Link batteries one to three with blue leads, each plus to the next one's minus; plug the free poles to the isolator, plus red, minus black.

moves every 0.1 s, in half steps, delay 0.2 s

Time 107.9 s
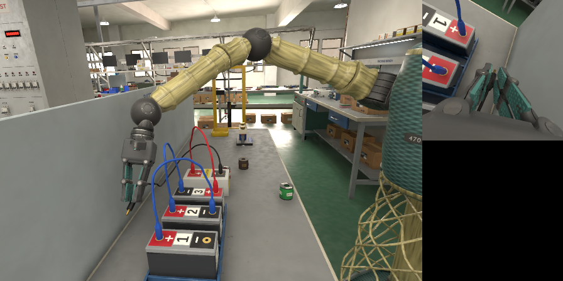C517 R444574386487588454401486502015e542478479

R506462438536490515500
R508460441534488516500
R509460445532484516500
R508458447530482516500
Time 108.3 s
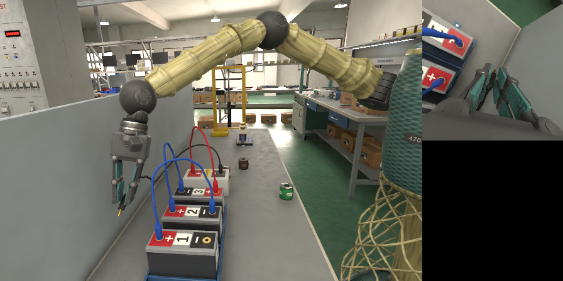C517 R445566373479595475404476489015e549471454

R508454447528482517500
R510452451528482517500
R513452454528478517500
R514452458526476515500e530488449
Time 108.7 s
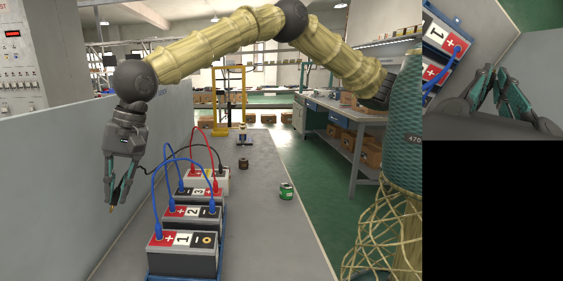C517 R447556362470595492410469470015e557468436

R521454461523476514500e530484459
R530456465523474514500e534474465
R543466473525472511500e543462471
R555478481524472507500
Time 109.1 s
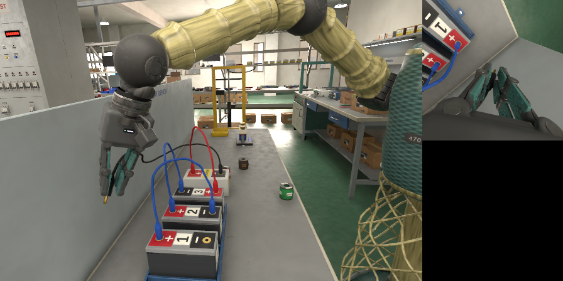C517 R451547353460592503421467448015e564465427

R563496491522472506500
R564510501521470504500
R563518508523470501500
R561522510522470500500
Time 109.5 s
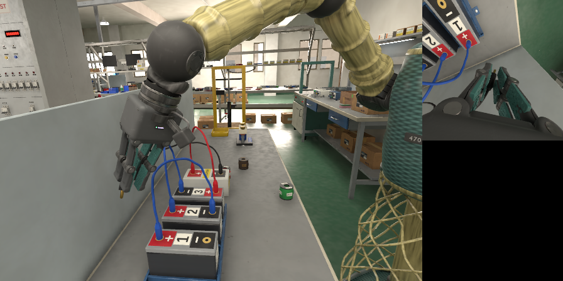C517 R464545351454588509437474427015e574454423

R562526512522470498500e529470500
R562528516524472497500e525474501
R560532516524472495500
R562536516525472493500
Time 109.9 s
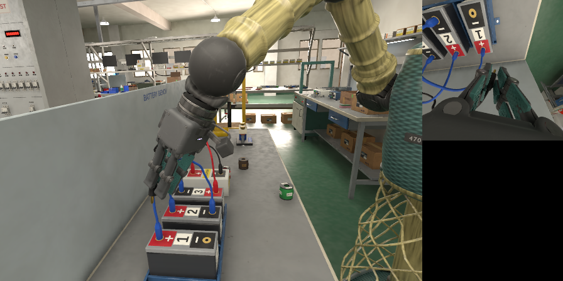C517 R477551354451586513455488412015e581447423

R562542516525474491500
R562548516525476491500e513496491
R556556515521480492500e493506504
R548562513517486492500e482512504
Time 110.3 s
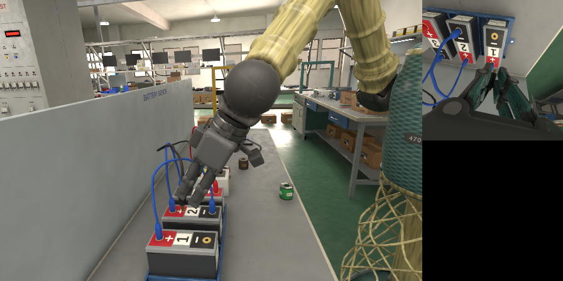C517 R491560358453586519474507404015e585444421

R528556508509492496500e485516495
R513542502
R504522499
R502510502
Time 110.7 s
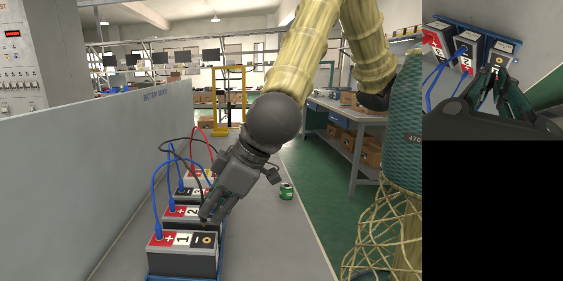C517 R497572359454586522481515403015e583447420

hold
hold
hold
R502514500498500498500
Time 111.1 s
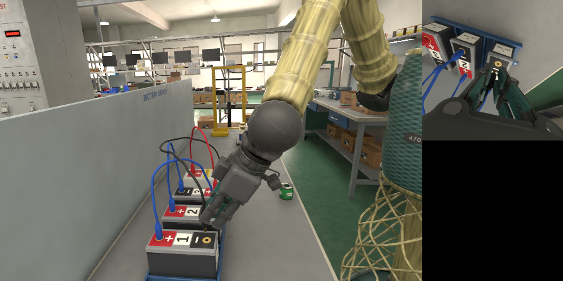C517 R498573360454586522481515403015e583447420

R504528499e481514508
R504528499498500500500e476516513
R500518500e480512512
R500514500
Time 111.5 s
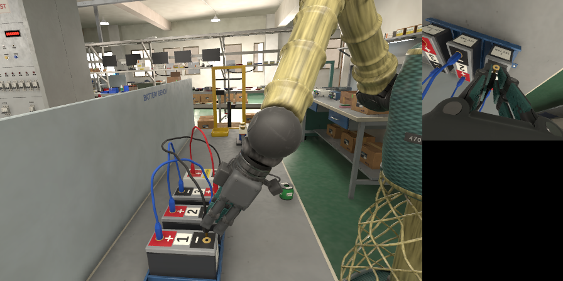C517 R498578359454586521481514403015e580450421

R502516500
R502520500
R502526502
R500532502
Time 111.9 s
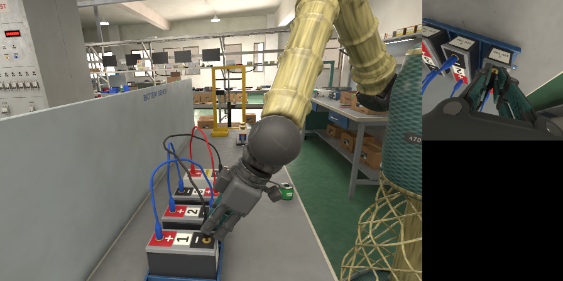C517 R498580359454586521481513403015e579451420

R500534502
R500534502
R498526502
hold
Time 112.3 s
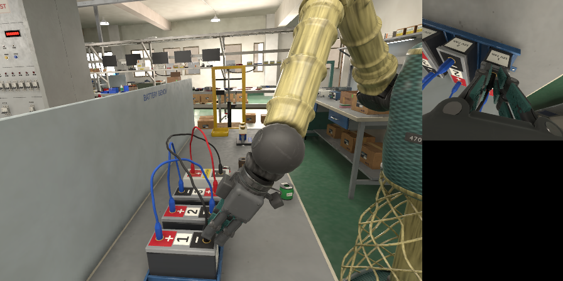C517 R498583359452585521481513403015e579452418

hold
R498510502
R498498502
R498494502
hold
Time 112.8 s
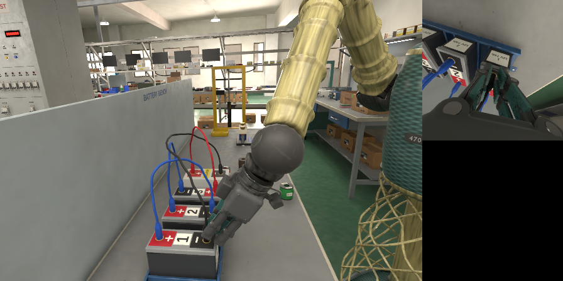C517 R498583359453586521481513403015e579452419

hold
R500496502502500500517
hold
hold
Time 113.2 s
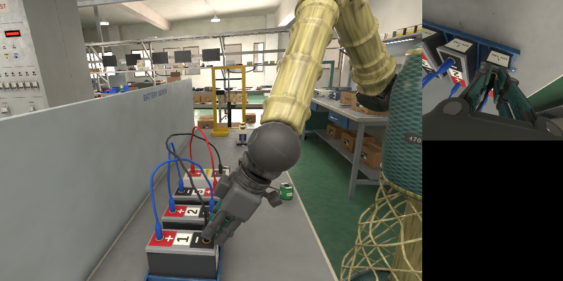C517 R498583359455587520481513403015e578452420

hold
R507486496e503492505
R520460490e515474511
R534434485e529460512
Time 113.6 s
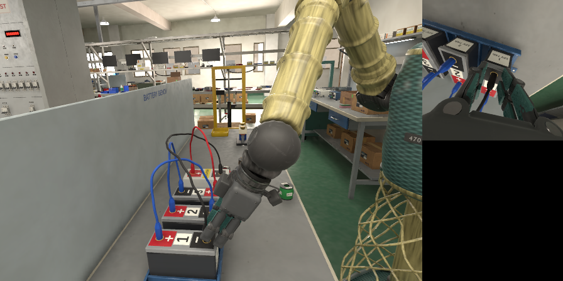C517 R499581359455587521481514403032e578452420

R543422481e537454513
R545418479e538452517
R545418479e538454517
R543420479e538458517
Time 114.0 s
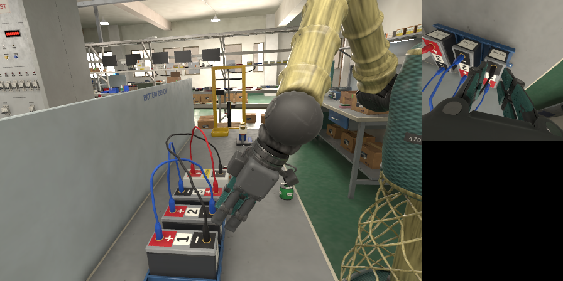C517 R507566355454586521481514403032e586442423

R541424481e534462516
R535436483e528470515
R524450487
R515470493
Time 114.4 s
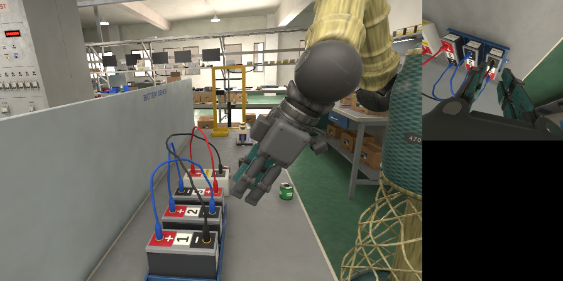C517 R516549351454586521481514403032e593434427

R505486497
R502498500
hold
hold
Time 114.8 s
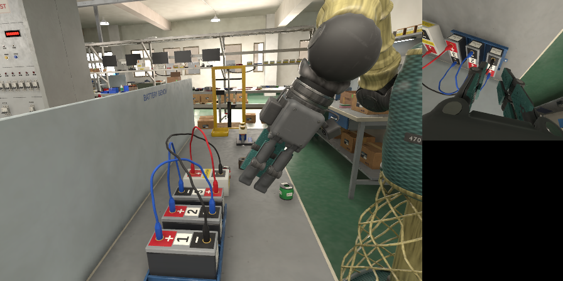C517 R518545351455586521481514403032e595432427

hold
hold
hold
hold
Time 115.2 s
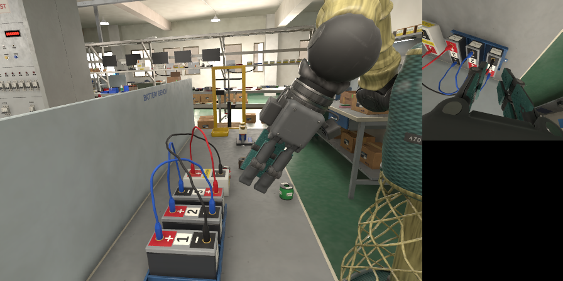C517 R518545351455586521481514403032e595432427

hold
hold
hold
hold
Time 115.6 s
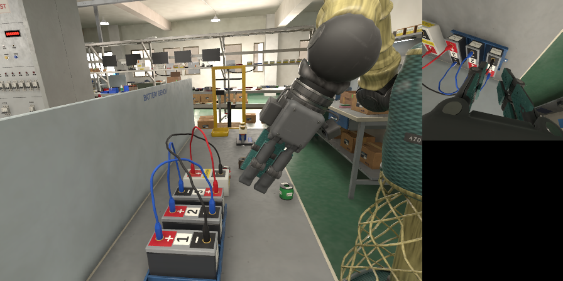C517 R518546351455586521481514403032e595432427

done
